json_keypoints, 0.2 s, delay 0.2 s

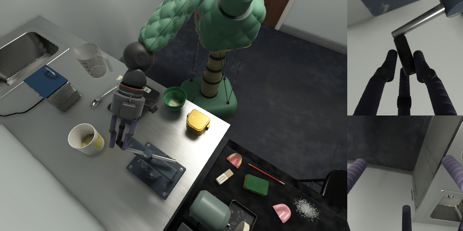R 494 14 1300, 0 0 -100, 0 100 0, 102. L 605 793 1166, 41 63 -66, -85 52 -3, 27. Camera 461 993 1648, -5 -48 -88, -99 15 -3
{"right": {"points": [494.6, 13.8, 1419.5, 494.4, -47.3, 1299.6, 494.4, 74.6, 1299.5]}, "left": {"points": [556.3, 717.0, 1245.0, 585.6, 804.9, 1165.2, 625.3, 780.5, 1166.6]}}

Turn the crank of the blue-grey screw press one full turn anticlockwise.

{"right": {"points": [495.2, 14.4, 1419.4, 494.9, -46.9, 1299.5, 494.9, 75.1, 1299.2]}, "left": {"points": [559.5, 773.3, 1245.7, 599.1, 855.2, 1166.7, 616.1, 844.6, 1166.8]}}
